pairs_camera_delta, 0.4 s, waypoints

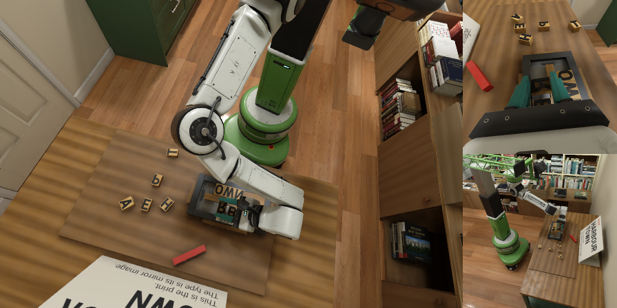R -31 178 707, -80 -4 60, 26 -93 28, 41. Base. Camera 794, 6 -41 -91

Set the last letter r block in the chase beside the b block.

position x=-1 y=+3 z=+8 rotation rx=+0.0 ry=+0.2 rz=-0.1 grip=-10 | base forward=+0 left=+0 turn_left=+0.0
